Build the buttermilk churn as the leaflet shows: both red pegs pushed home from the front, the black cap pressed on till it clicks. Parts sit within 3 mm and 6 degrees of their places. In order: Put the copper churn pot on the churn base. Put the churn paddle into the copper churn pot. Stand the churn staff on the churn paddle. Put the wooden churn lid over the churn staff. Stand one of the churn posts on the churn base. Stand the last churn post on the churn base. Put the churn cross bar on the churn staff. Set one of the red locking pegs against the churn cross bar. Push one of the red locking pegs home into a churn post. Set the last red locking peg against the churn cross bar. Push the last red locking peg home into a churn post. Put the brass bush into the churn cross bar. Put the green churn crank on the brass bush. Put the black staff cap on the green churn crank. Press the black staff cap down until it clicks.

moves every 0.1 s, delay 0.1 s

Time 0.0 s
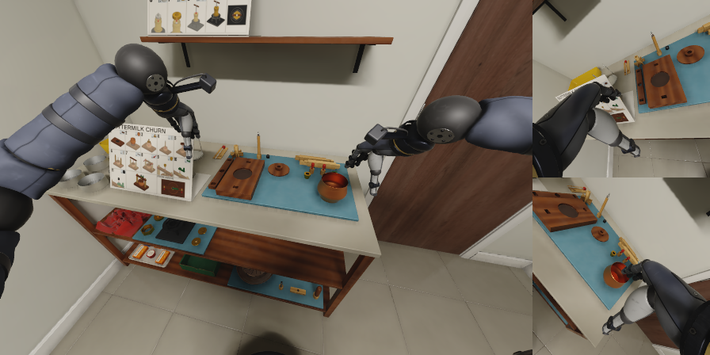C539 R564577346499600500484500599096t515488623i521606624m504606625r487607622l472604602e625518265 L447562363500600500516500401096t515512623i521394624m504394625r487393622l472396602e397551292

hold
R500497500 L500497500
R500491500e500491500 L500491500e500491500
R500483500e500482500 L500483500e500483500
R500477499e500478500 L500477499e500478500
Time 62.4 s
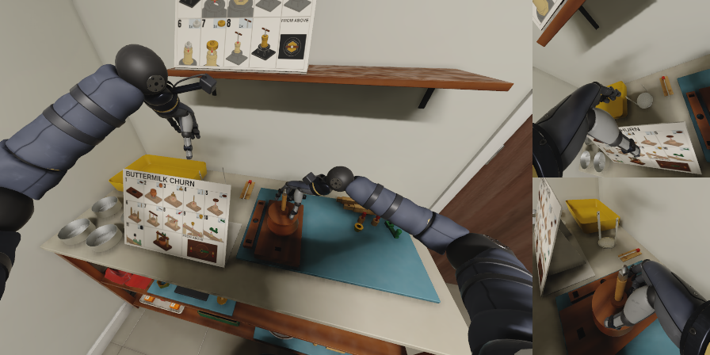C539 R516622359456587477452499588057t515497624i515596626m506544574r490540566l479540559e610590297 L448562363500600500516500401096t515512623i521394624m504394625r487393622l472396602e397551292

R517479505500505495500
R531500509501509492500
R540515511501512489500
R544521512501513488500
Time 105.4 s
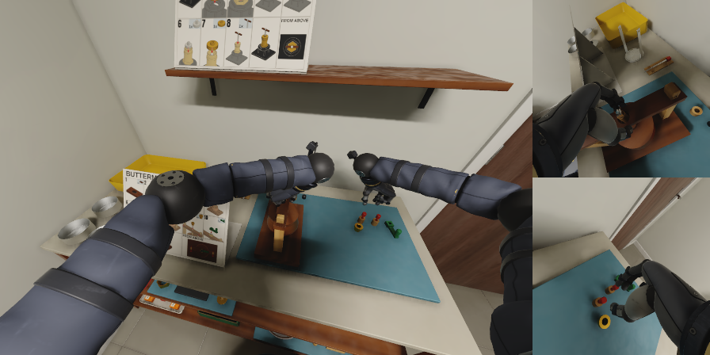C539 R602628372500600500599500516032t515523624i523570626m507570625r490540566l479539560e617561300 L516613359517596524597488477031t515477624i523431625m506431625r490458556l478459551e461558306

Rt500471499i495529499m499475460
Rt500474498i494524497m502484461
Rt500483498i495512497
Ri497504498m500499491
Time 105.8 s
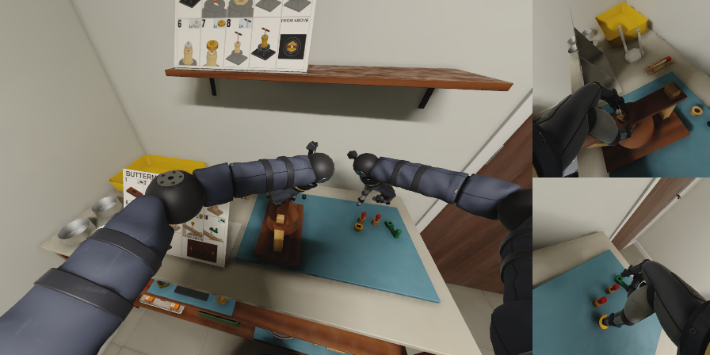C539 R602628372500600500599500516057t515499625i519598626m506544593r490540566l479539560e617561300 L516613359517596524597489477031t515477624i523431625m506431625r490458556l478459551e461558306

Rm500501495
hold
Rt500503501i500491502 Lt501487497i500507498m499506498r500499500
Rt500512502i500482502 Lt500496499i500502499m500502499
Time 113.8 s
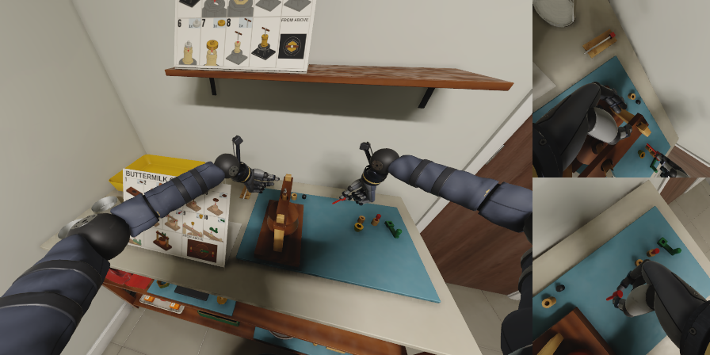C539 R576626375438578512578559520002t515535624i515561625m507545563r490542556l478542551e623563292 L507611382592534518539424448030t515476624i523431625m506431625r490460566l479461559e418580300

R477491503504500518500
R478491503504500519500
R478491502504500519500
R477490503504500518500e502503496 L501500500
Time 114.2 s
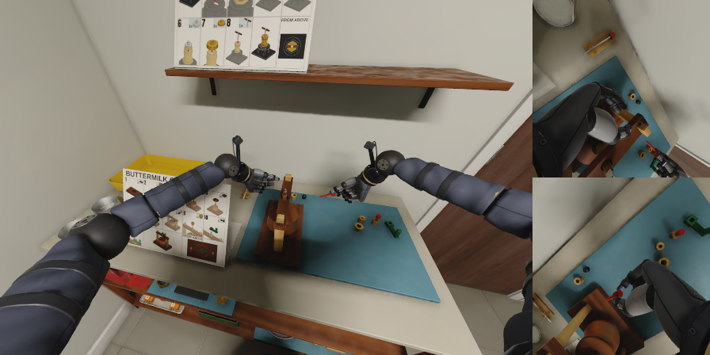C539 R565620377417554517556579524002t515535624i515561625m507545563r490543555l478542551e624564290 L507611382592534518539424448030t515476624i523431625m506431625r490460566l479461559e418580300

R477491503504500518500e501502498 L505500499
R477491503504500519500 L509500498
R477492502504500519500 L511500497
R477491503504500518500 L511499497
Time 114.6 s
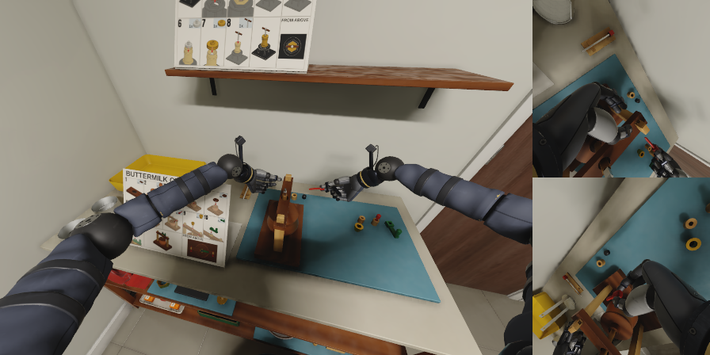C539 R554615378406528519532590529002t515535624i515561625m507545563r490543555l478542551e625566289 L509611381592534518539424448030t515476624i523431625m506431625r490460566l479461559e420580300

R477492503504500517500 L510500497
R478492503503500516500 L509500498
R480495503502500511500 L506500499
R483498502501500505500
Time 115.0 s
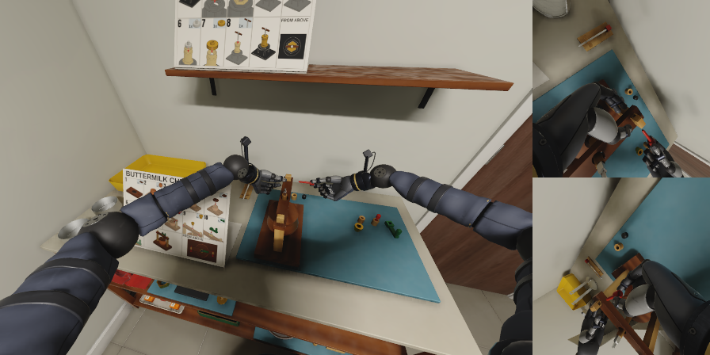C539 R544611379402503520510594533002t515535624i515561625m507545563r490543555l478542551e624571289 L514611380592534518539424447030t515476624i523431625m506431625r490460566l479461559e422581301

R490499501
R497499500500500501500
hold
hold
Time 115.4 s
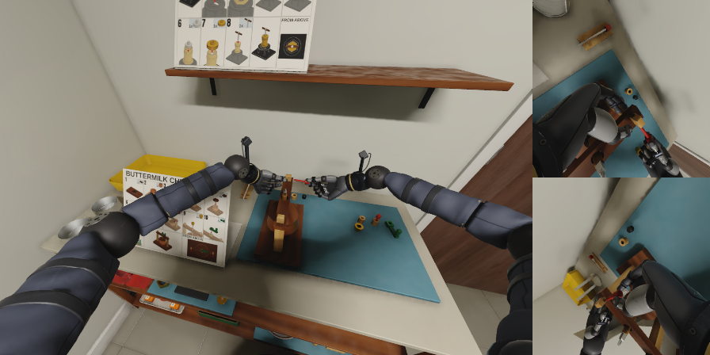C539 R540611380402500520507594533002t515535624i515561625m507545563r490543555l478542551e622573291 L514611380592534518539424448030t515476624i523431625m506431625r490460566l479461559e423581301

R500499500500501498500 L501500500
R499499500500502497500
L501500499
R499499500499501498500
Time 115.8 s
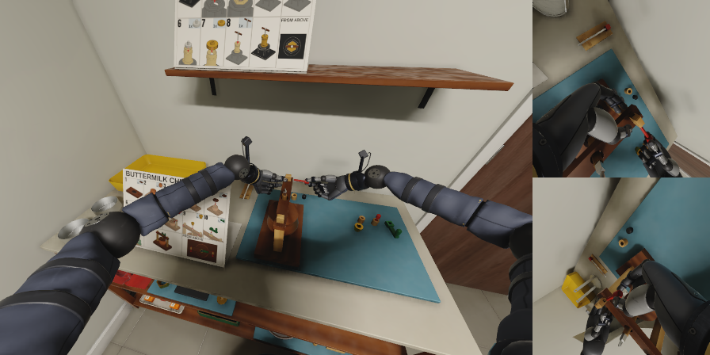C539 R540610380402502522509594533002t515535624i515561625m507545563r490543555l478542551e622572291 L514611380592534518539424448030t515476624i523431625m506431625r490460566l479461559e423581301

R495499501
R491499501500500499500 L501500500
R491500502t503514496 L502500500
R492500502
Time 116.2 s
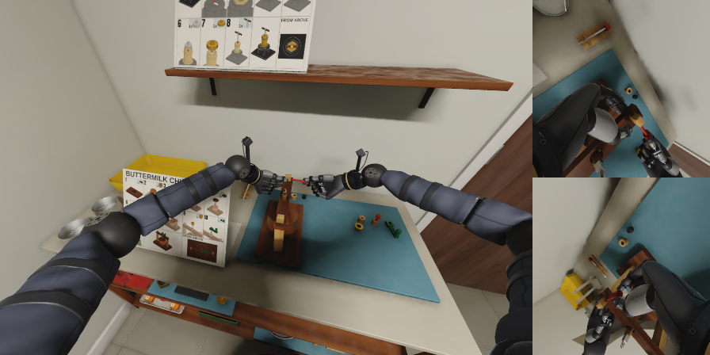C539 R538610380403504522511594533002t515535624i515561625m507545563r490543555l478542551e622571292 L514611380592534518539424448030t515476624i523431625m506431625r490460566l479461559e423581301

R494500501 L502499499
R494500501 L502499499
R494500501 L503499499
R493499501 L504500499m500501500
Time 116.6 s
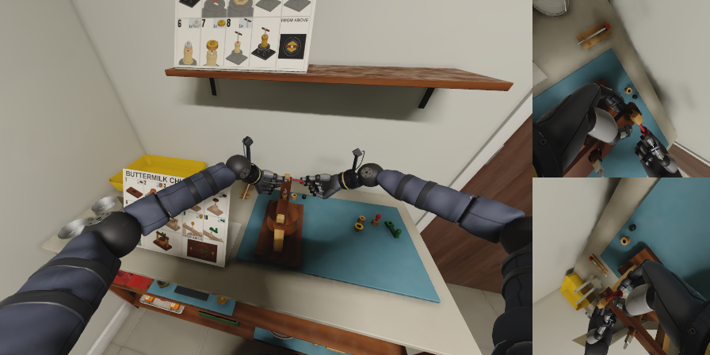C539 R535610381403504522511594533002t515536624i515561625m507545563r490543555l478542551e620572294 L515611380592535518539424448031t515476624i523431625m506429625r490460566l479461559e424581301

Lm500502500
hold
R496500500 Li501500500
Lm500502500
Rt502516494i503484494
R495500500t502518493i503481493 Lm500503500
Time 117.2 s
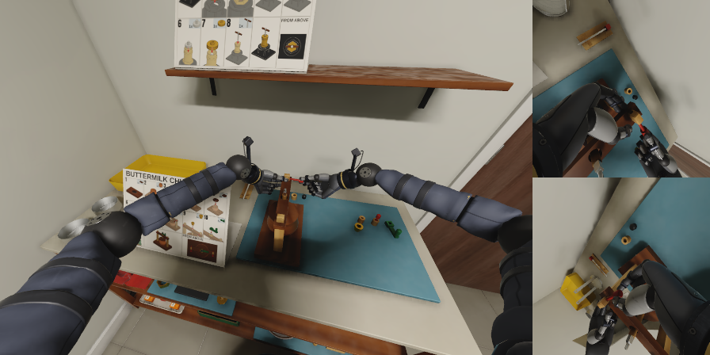C539 R535610381403504523512594532002t516536624i515561625m507545563r490543555l478542551e620572294 L515611380592535519539424448031t515476624i524430625m507430625r490460566l479461559e424580301

R493499501 Li500501501
R491499501500500499500 L506499498
R491499501 L507499498m499503500
R490499501500499499500 L508500497i499501500
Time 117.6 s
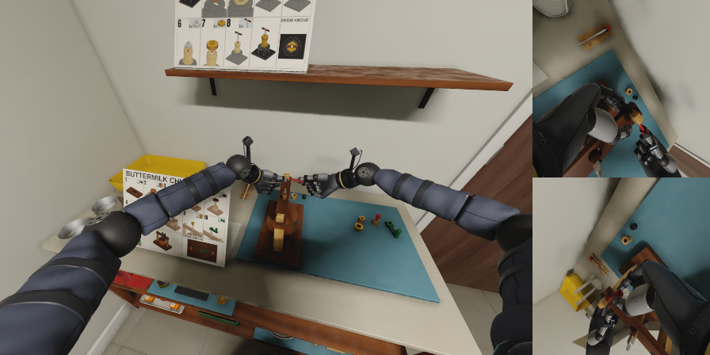C539 R534610382403505523512594532002t515536624i515561625m507545563r490543555l478542551e620571295 L514611381592535519540424448031t515476624i524430626m507429625r490460566l479461559e424580301

R490499501
Li499502499m500504499
Lm500504499
hold
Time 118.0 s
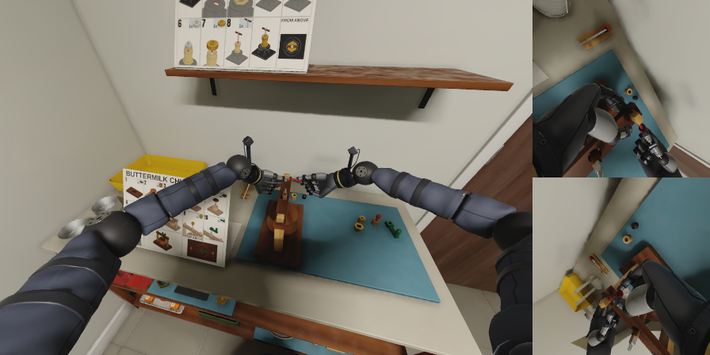C539 R532610382403506523513594532002t515536624i515560625m507545563r490543555l478542551e619571296 L515611380592535519540425448031t515476624i524430626m506430625r490460566l479461559e424580301

Lm500504500
Rt502514496i503485495
R497499499t501505499i501495499 L505499498
R501500498t500499500i500501500 L503499499
R505500499t500498500i499502500 L498499500
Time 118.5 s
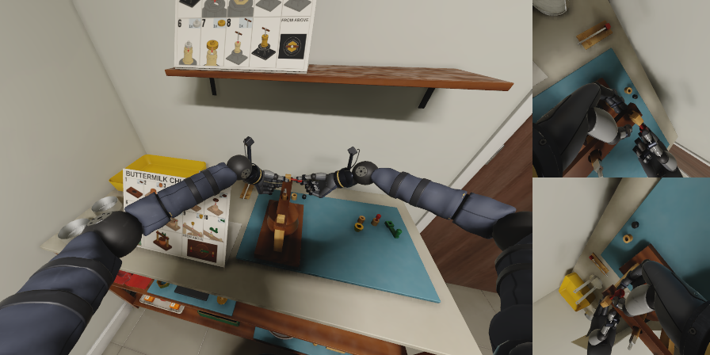C539 R532610381403506522513594532003t516535624i516561626m507545563r490543555l478542551e619571296 L515611380592535518539424448029t515476624i523432625m506432625r490460566l479461559e424580301

R506500499t500497500i499503500 L496499500i500499500
Rt500496500i500504500
R502499499t500494500i500504500m500499505r500498504l500498504 Lm500498500
R508499498m500499504l500499503 Lm500497500
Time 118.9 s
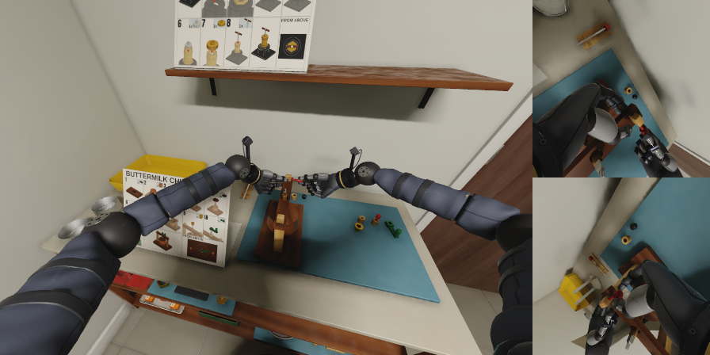C539 R534610381403506522513594532009t515531624i515565626m507545563r490543556l478542551e620571295 L515611380592534518539424447028t515476624i523431625m506434625r490460566l479461559e423581301

R514499496m500499508r500498507l501498505
R511494494t500498500r500499504l501500503
R504490494m500501504r500500504l500500503 L500500500
R497491497m500500502r500500502l500500502 L502500499
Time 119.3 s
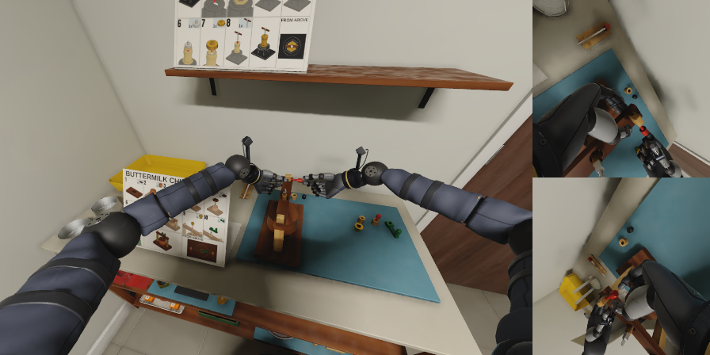C539 R538609380403506522513594532013t515527624i515568626m507543570r490541562l479540556e622571292 L514611380592534518539424448030t515476624i523431625m506431625r490460566l479461559e423581301

R493495500m499500502r500500502 L504500499e502497501
R491498501r500500502l500500501 L505501499e503496502
R490499502m500500502l500500501 L504500499
R488499502r500499501
